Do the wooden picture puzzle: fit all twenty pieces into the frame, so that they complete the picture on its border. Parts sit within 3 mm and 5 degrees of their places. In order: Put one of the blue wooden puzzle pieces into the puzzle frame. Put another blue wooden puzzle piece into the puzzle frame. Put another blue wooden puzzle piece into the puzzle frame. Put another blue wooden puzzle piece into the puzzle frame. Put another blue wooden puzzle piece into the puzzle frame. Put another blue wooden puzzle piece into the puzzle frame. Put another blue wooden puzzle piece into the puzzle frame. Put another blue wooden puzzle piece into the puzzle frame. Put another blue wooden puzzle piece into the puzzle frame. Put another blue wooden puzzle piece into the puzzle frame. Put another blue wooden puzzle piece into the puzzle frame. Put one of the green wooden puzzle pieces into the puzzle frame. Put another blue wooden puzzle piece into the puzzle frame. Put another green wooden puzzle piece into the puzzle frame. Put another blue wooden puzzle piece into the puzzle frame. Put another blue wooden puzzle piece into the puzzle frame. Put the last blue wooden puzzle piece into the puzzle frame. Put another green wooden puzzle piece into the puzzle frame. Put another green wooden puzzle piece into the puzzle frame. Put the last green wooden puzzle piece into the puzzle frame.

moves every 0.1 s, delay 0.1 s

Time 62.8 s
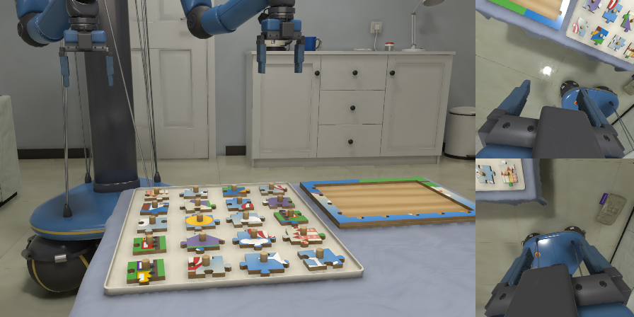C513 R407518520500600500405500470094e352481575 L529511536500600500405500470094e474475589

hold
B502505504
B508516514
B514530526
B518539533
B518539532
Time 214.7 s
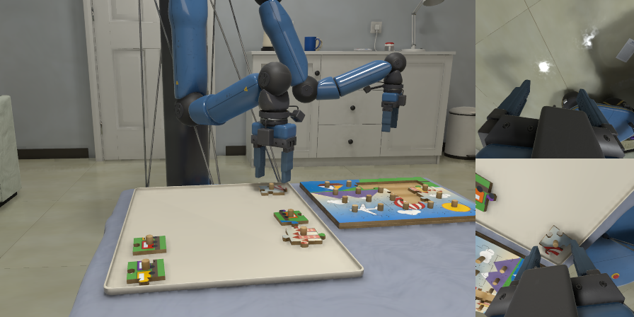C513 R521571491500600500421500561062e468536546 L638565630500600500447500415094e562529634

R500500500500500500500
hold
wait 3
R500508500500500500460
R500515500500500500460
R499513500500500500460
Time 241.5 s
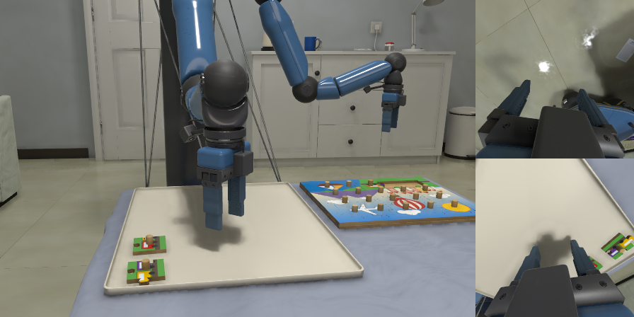C513 R490569416500600500449500414061e477518492 L638565630500600500447500415094e562529634

R454502457
R457503460499502501500
R467503469
R479501480500501500500
R490500490
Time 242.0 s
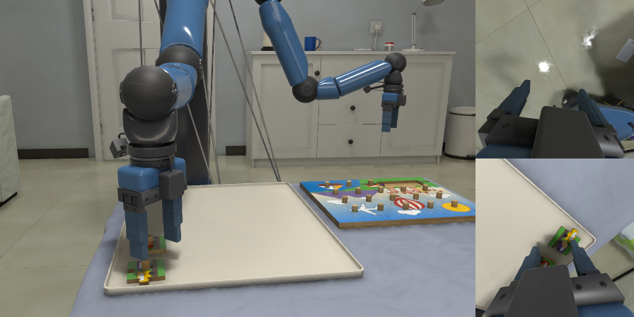C513 R469571397500600500446500416061e469505476 L638565630500600500447500415094e562529634

R497500496
R501500499
hold
hold
hold
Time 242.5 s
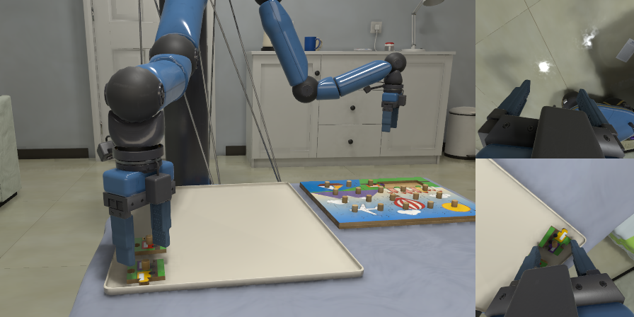C513 R467571394500600500446500416061e468501473 L638565630500600500447500415094e562529634

hold
R501507500500500500460
R501514499500500500460
R501513499500500500460
R501507500
R500502500499500500460
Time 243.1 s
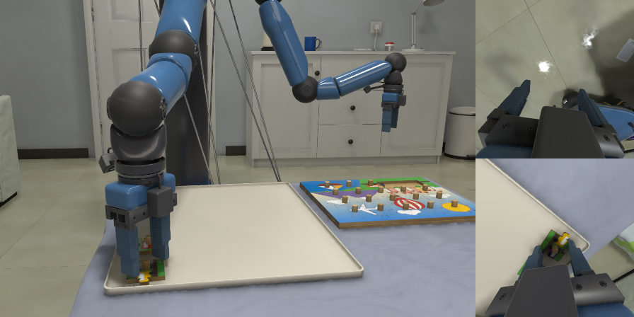C513 R467576394500600500446500416037e468498471 L638565630500600500447500415094e562529634

R500500500499500500463
hold
R500500500
hold
hold
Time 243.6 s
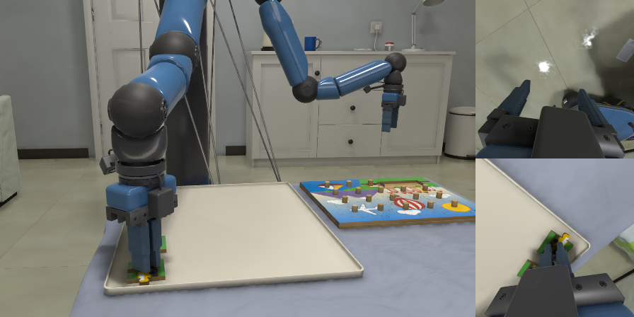C513 R467576394500600499446500416010e468499472 L638565630500600500447500415094e562529634

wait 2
R500492500500498500500
R501484501500495500500
R508483507501491500500
R517485514501487500500
R529490525500485500500
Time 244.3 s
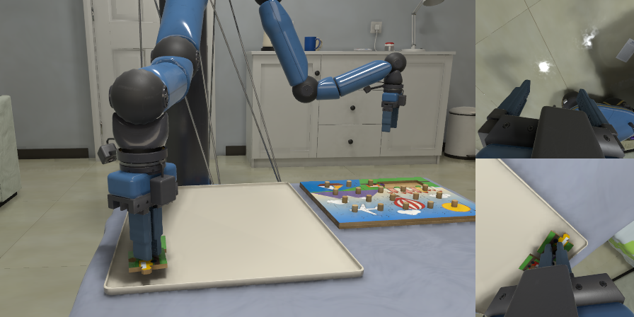C513 R469571395500600500453500412010e469502474 L638565630500600500447500415094e562529634

R541495534500485500500
R547497539500485500500
R549497541501485500500
R550498542501485500500
R551499542500484500500
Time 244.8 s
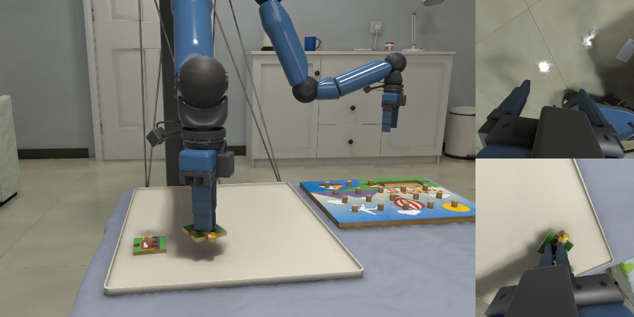C513 R493567415500600499483499402010e480520495 L638565630500600500447500415094e562529634

R551499541500484500500
R550499541501485499500
R550499541501485499500
R551499541501484500500
R550500541501484500500
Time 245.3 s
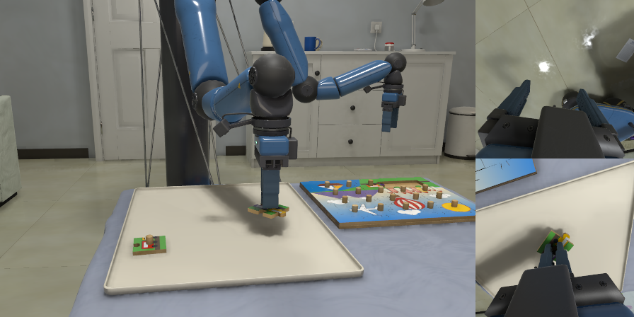C513 R521566438500600499513499401010e488527510 L638565630500600500447500415094e562529634

R550500541500485499500
R550501541500485499500
R551501541501485500500
R550501541501485500500
R550501541500485499500
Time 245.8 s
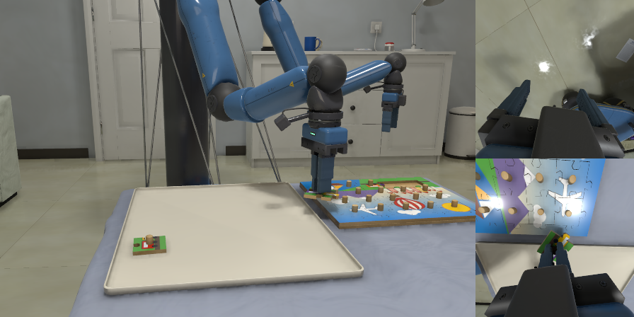C513 R549567461499600500541500409010e497527518 L638565630500600500447500415094e562529634

R550501541500485499500
R550502541500485500500
R550502541501485500500
R550502540501484499500
R548502538500485499500
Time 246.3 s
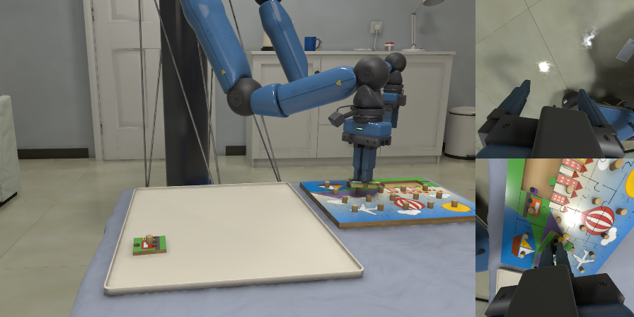C513 R575568482499600500564500423010e507524522 L638565630500600500447500415094e562529634

R543503536500487499500
R533503528500490499500
R522502518500493500500
R511501508
hold
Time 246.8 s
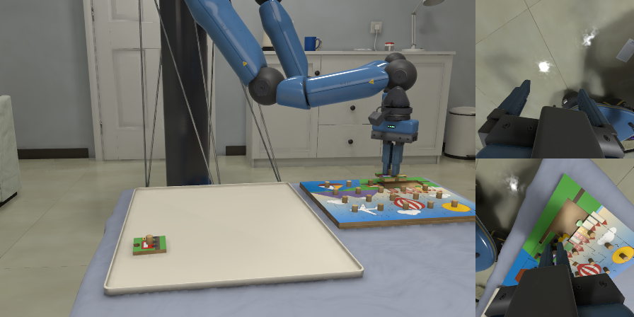C513 R596569500500600499580500440010e521517527 L638565630500600500447500415094e562529634

R500500500
R500499500
hold
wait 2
R499505500
R499509500
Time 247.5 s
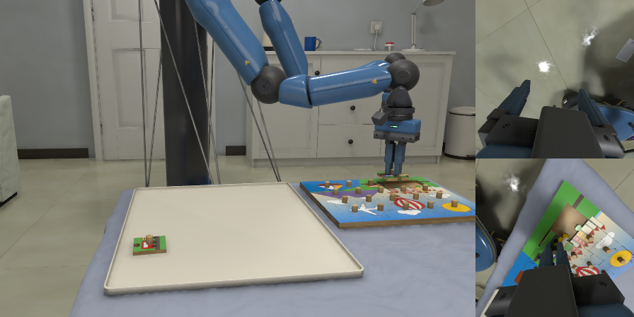C513 R596570500500600500580500440010e521518527 L638565630500600500447500415094e562529634

R500509500
R500507500
R500505500
R500504500
hold
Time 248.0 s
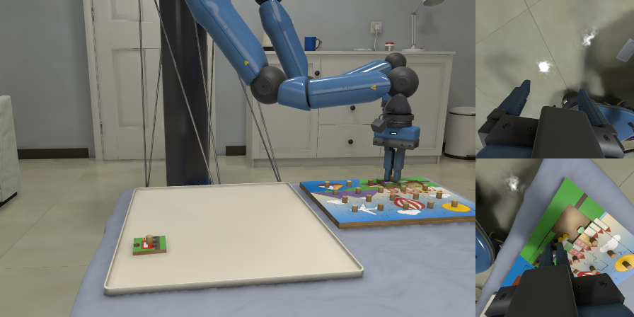C513 R596574500500600500580500440010e521518527 L638565630500600500447500415094e562529634

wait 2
R499501501
hold
R499500501501499500500
R499500500
R500500499500500500500
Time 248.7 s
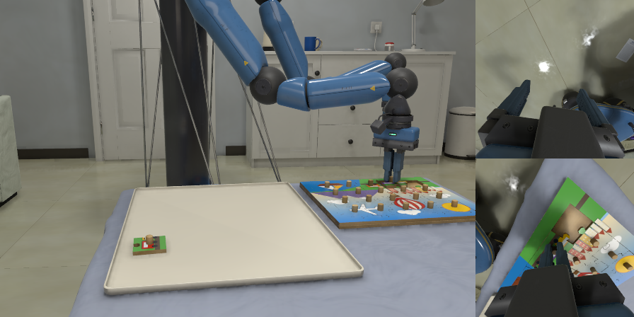C513 R596574500500600500580500440010e520518527 L638565630500600500447500415094e562529634

R501499499500501500500
R501499500500500500500
hold
R500500501
hold
hold
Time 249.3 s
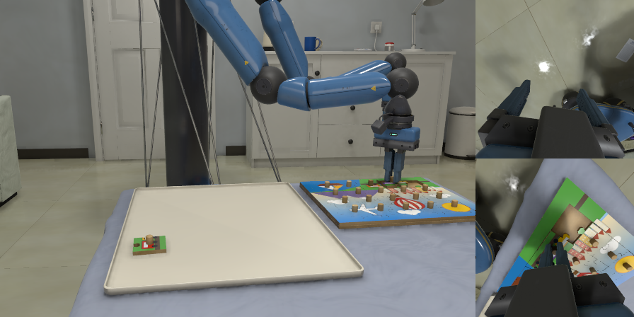C513 R596574500500600500580500440010e521518527 L638565630500600500447500415094e562529634

hold
R499500500
hold
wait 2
R500503500
R500505500
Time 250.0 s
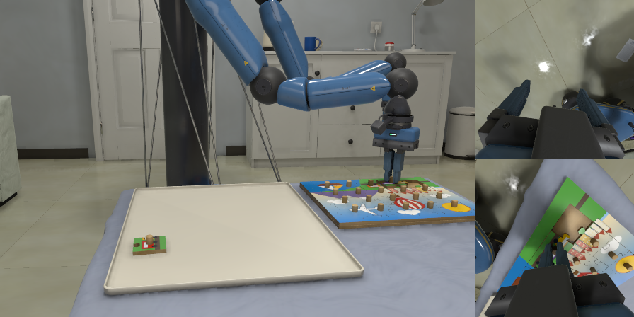C513 R596575500500600500580500440010e521518527 L638565630500600500447500415094e562529634

hold
hold
hold
R500500500500500500510
hold
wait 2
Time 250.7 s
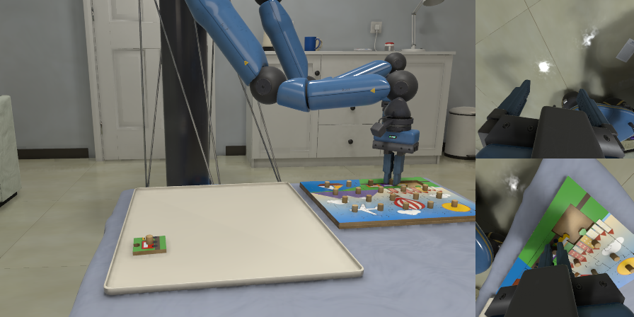C513 R596576500500600500580500440019e521518527 L638565630500600500447500415094e562529634

hold
hold
R500494500500503500540
R499488499500506500540
R491487494500510500527
R481489488500514500500
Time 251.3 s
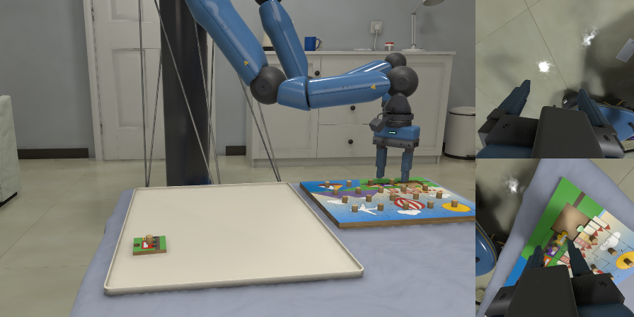C513 R595572499500600500576500435056e521518527 L638565630500600500447500415094e562529634

R466492478500516500500
R454495471500516500500
R447497467500517500500
R445497465500517500500
R444498464500517501500
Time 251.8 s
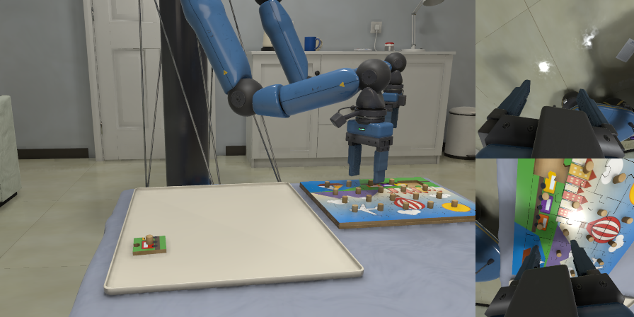C513 R569569483501600500549500413061e503527524 L638565630500600500447500415094e562529634

R444498464500517501500
R443499464500516501500
R443499464500516501500
R444499464500517501500
R444500464499517500500
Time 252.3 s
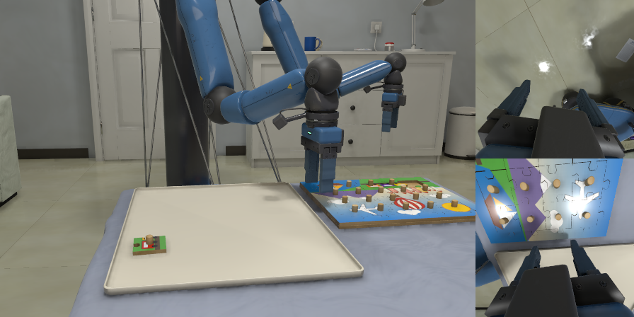C513 R538568463500600501519500402061e489531522 L638565630500600500447500415094e562529634

R443500463499517500500
R443500463500517501500
R444501463500517501500
R444502464500517501500
R443501463499517501500
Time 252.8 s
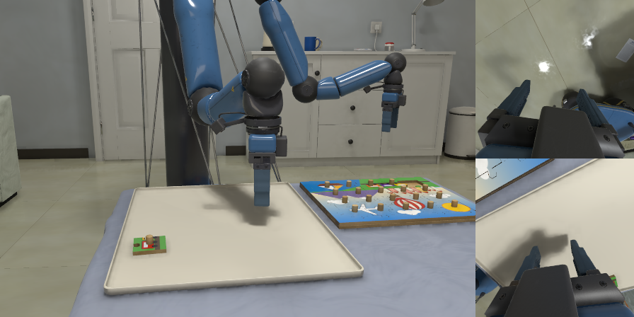C513 R510568445501600500489500401061e482531518 L638565630500600500447500415094e562529634

R443501463499516501500
R443503463500516501500
R444503463500517500500
R446503465499516500500
R450503467499515501500
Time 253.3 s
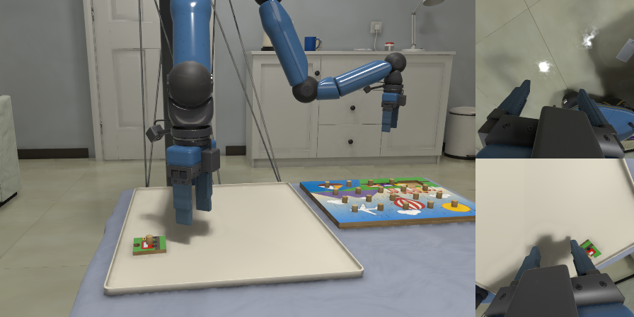C513 R479570426501600500458501409061e474527505 L638565630500600500447500415094e562529634

R461502475500511501500
R475502483500507501500
R488501491499504501500
R496500497
hold
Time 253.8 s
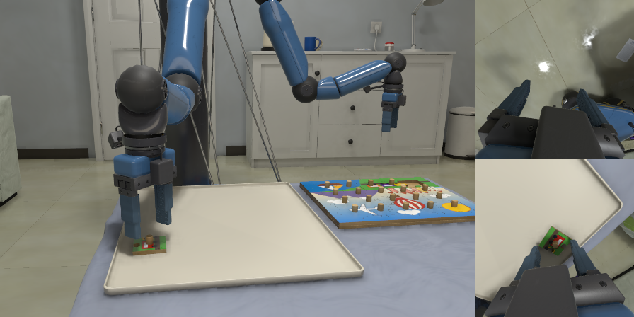C513 R464571416500600500445500417061e467521495 L638565630500600500447500415094e562529634

hold
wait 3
R501507500500500500460
R501515500500500500460
R500513500500500500460
R500507500500500500460
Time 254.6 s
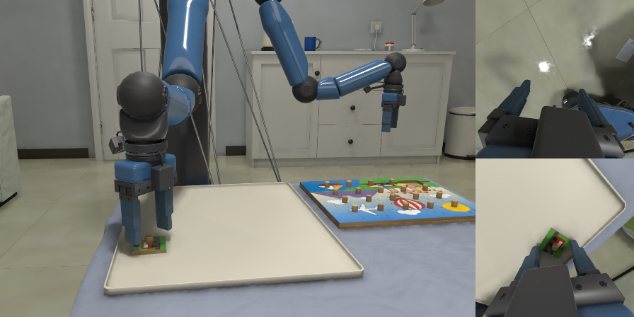C513 R464575416500600500445500417050e468521496 L638565630500600500447500415094e562529634

R500503500500500500460
R500501500500500500471
hold
hold
hold
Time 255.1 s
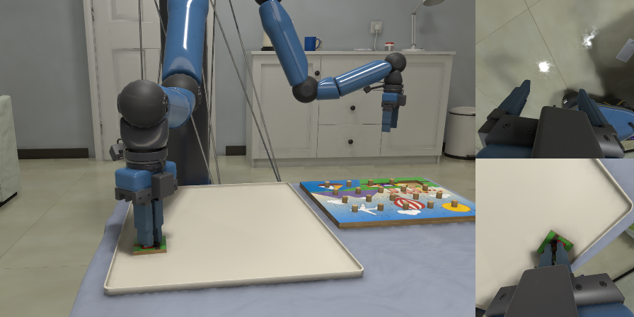C513 R464576416500600500445500417010e468521496 L638565630500600500447500415094e562529634

hold
R500491500500497500500
R501484501500494500500
R509483505500491500500
R520486512500488500500
R534490520500486500500
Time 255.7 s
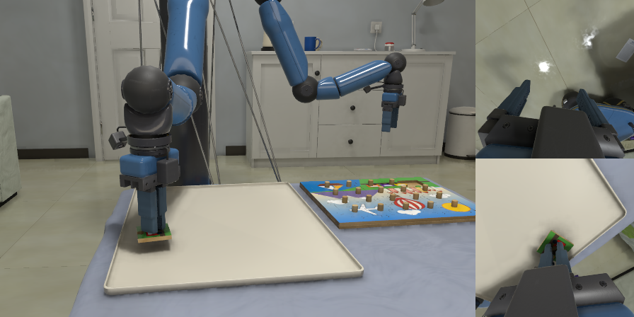C513 R468570418500600499457499410010e469523498 L638565630500600500447500415094e562529634

R546494527501485500500
R552497531501484500500
R555498532500484499500
R556498533500485499500
R557497534501485499500
